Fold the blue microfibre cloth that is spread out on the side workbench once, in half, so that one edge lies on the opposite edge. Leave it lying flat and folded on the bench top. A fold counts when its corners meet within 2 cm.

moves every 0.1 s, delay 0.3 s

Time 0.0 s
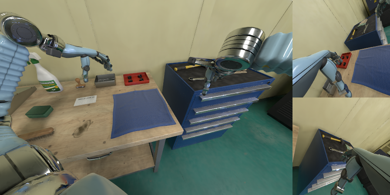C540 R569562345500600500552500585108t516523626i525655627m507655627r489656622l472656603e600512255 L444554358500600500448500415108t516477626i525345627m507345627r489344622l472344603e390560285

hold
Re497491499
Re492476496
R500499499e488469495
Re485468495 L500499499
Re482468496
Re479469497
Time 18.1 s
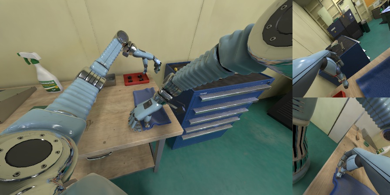C540 R497605318518598504404519479025t516568626i525610627m507610627r489611622l472614606e548504279 L507573401500600500402500478065t516452628i525371627m506371627r489370622l472366606e446551332

R493500497
R493500497i500501500
R494500497
R494500497i499501500
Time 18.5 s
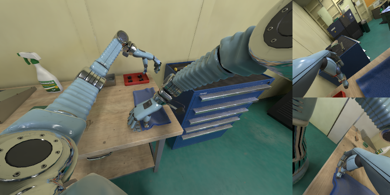C540 R495605318517599504404517479025t516568626i525609628m507610627r489611622l472614606e548504279 L507573401500600500402500478065t516452628i525371627m506371627r489370622l472366606e446551332

R495500498
R496500499
R498500499
R499500499
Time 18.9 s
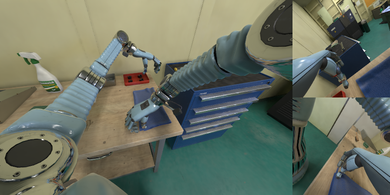C540 R493605317517598504404517478025t516568626i525609628m507610627r489611622l472614606e546504279 L507573401500600500402500478065t516452628i525371627m506371627r489370622l472366606e446551332

R500500499500500499500i500501500e502501500
Re508504501
hold
R500499500501500498500
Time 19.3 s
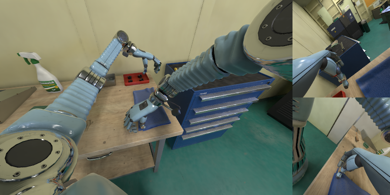C540 R492605317517598504404518479025t516568626i524609628m507610627r489611622l472614606e546504279 L507573401500600500402500478065t516452628i525371627m506371627r489370622l472366606e446551332

R499499500501500495500i501501500
R500499500501500496500
R502500500i501500500
R505500500i500499500
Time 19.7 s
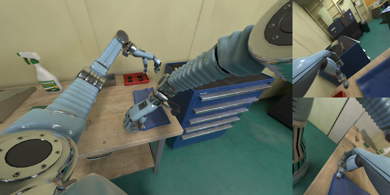C540 R492605317521598504405522479025t516568626i525610628m507610627r489611622l472614606e545503279 L507573401500600500402500478065t516452628i525371627m506371627r489370622l472366606e446551332

R505500501
R504500501
R504500501
R505500501i499500500
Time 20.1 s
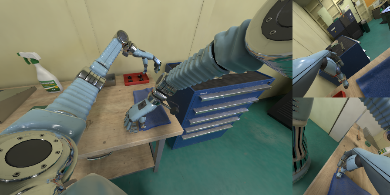C540 R493605317522597505405523479025t516568626i525610627m507610627r489611622l472614606e546503279 L507573401500600500402500478065t516452628i525371627m506371627r489370622l472366606e446551332

R505500501e497499500
R505500501
R504500501
hold
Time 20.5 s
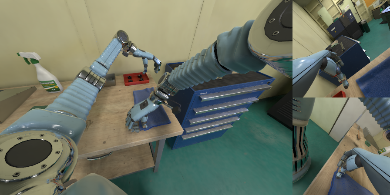C540 R495605318522597505405523479025t516568626i524610627m507610627r489611622l472614606e546503279 L507573401500600500402500478065t516452628i525371627m506371627r489370622l472366606e446551332

hold
hold
R502500500t500498500i501502500m500502500r500502500l500502500
R503500500500500501500t500495501i501505500m500505500r500505500l500504500
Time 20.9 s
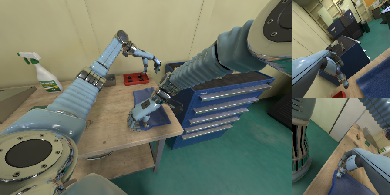C540 R496605318522597505405523479025t516568626i524610627m507610627r489611622l472614606e546503279 L507573401500600500402500478065t516452628i525371627m506371627r489370622l472366606e446551332

R504499500i501506500l500504500
R503499500t500495501i500508500m500505500r500505500l500505500
R503500500499500502500t500496500i500507500
R504500500499500503500t500495500i500508500m500505500r500505500l500505500
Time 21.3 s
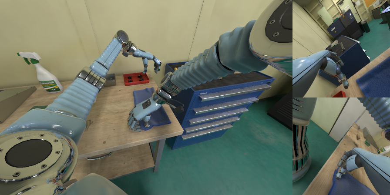C540 R497604318521598505405522479032t516564627i525614627m507614627r489615622l472617606e547503279 L507573401500600500402500478065t516452628i525371627m506371627r489370622l472366606e446551331

R504500500500500503500i500507500
R503500500500500502500t500495500i500508500m500505500r500505500l500505500
R503500500499500502500
R503500501499500502500t500494500i500507500m500505500r500505500l500505500
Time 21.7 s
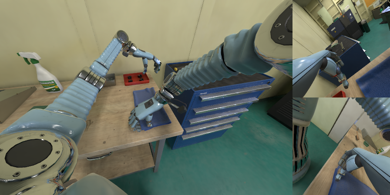C540 R499604318518598504404518479043t516560627i525621627m507619627r489620622l472622606e550504279 L507573401500600500402500478065t516452628i525371627m506371627r489370622l472366606e446551331

R503500501500500502500
R503500500500500502500t500494500i500506500m500505500r500505500l500505500
R503500500t500495500
R503500501500500501500
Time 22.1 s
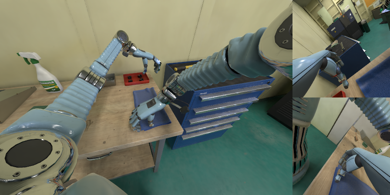C540 R500604319515599503404515478054t516556628i525628627m507624627r489625622l472628606e553506279 L507573401500600500402500478065t516452628i525371627m506371627r489370622l472366606e446551331

R502500500i500501500
Ri500499501
Ri500498501
Ri500497501
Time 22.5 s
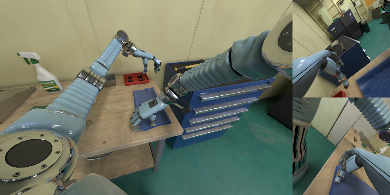C540 R501604319513599503403513478061t516551628i525632627m507627627r489628622l472631606e555507279 L507573401500600500402500478065t516452628i525371627m506371627r489370622l472366606e446551331

Ri500496500
R500498500i499496500
R498495499i499496500
R498488499i500498500
R500482499500500501500t500497500i500502500m500503500r500503500l501502500
R504475498499500502500
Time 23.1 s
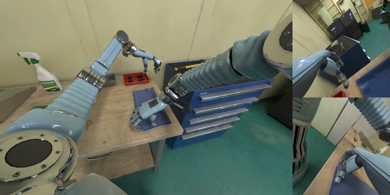C540 R500603319513599503403513478059t516551628i524627627m507627627r489628622l472631606e554506279 L507573401500600500402500478065t516452628i525371627m506371627r489370622l472366606e446551331

R509471498499500504500i500503500l500502500e502482491
R514469498499500505500
R518469498499500504500
R522471497499500504500
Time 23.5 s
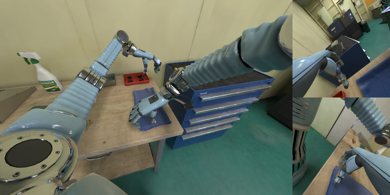C540 R502593318510600502403510478064t516549628i524629627m507630627r489630622l473633606e555499276 L507573401500600500402500478065t516452628i525371627m506371627r489370622l472366606e446551331

R524474495498500504500
R525477495498500505500
R523481495499500505500
R518487496499499504500
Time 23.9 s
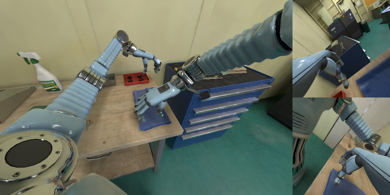C540 R509581317504600501402504478064t516549628i524630627m507630627r489631622l472633606e563493270 L507573401500600500402500478065t516452628i525371627m506371627r489370622l472366606e446551332

R512493497498499503500
R506497499499500502500
hold
hold
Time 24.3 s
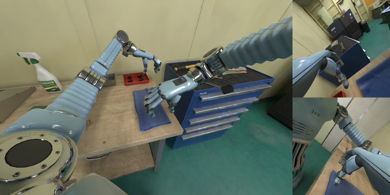C540 R518574315497600500403497478064t516549628i524630627m507630627r489631622l472633606e570493267 L507573401500600500402500478065t516452628i525371627m506371627r489370622l472366606e446551332

hold
hold
hold
hold
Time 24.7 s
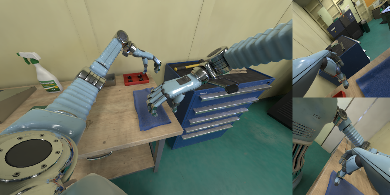C540 R519574315495600499403495478064t516549628i524630627m507630627r489631622l472633606e570493267 L507573401500600500402500478065t516452628i525371627m506371627r489370622l472366606e446551331

Re509506500
R499500500t500507500i500493500m500493500r500493500l500493500e512507499
R496501500500500498500t500512499i500488500m500488500r500488500l500488500
R490503500501500496500t500512499i500488500m500488500r500488500l500488500
R481507501501500495500t500503500i501500500m500499500r500494500l500495500e477493506
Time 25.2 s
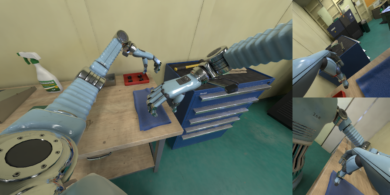C540 R519574315495600499403495478064t516549628i524630627m507630627r489631622l472633606e573495267 L507573401500600500402500478065t516452628i525371627m506371627r489370622l472366606e446551331

R476512502501500495500t500504500i500497500m500498500r500495500l500495500e470494508
R474516503501500495500t500503500i500496500m500496500e472499509
R473518503501500496500t500507500m500496500e476503509
R474521503502500496500t500512498i499493499m500496499
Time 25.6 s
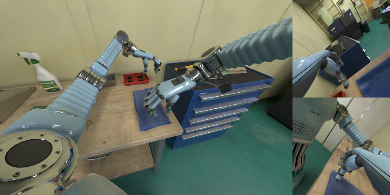C540 R513576316502600500403502478044t516559627i525620628m507620627r489618622l472621606e564493269 L507573401500600500402500478065t516452628i525371627m506371627r489370622l472366606e446551332

R476523502502500495500t500499500i500499500m499500500
R480524502501500495500t500498499m500498500
R483524502501500496500t500495500
R487523500502500496500
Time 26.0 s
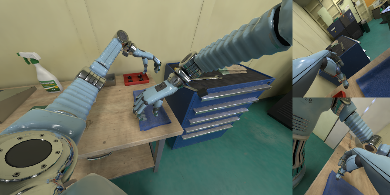C540 R502585318509600502403509478029t516568627i524613627m507615627r489615622l472617606e554495274 L507573401500600500402500478065t516452628i525371627m506371627r489370622l472366606e446551332

R490521500502500495500
R493519500502500495500e490508505
R495517500501501496500e498509504
R497513499
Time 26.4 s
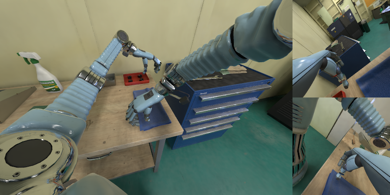C540 R495596318516599503404517478032t516565627i525614627m507614627r489615622l472617606e546500277 L507573401500600500402500478065t516452628i525371627m506371627r489370622l472366606e446551331

R499510499
R500506500
R500503499
R500501499
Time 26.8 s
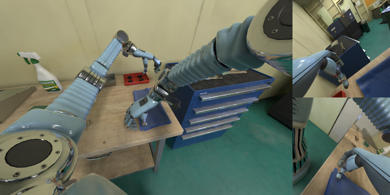C540 R493603318521598504405521479032t516565627i525614627m507614627r489615622l472617606e545503279 L507573401500600500402500478065t516452628i525371627m506371627r489370622l472366606e446551331

hold
hold
R503500500501499500500
R506500500e498497499
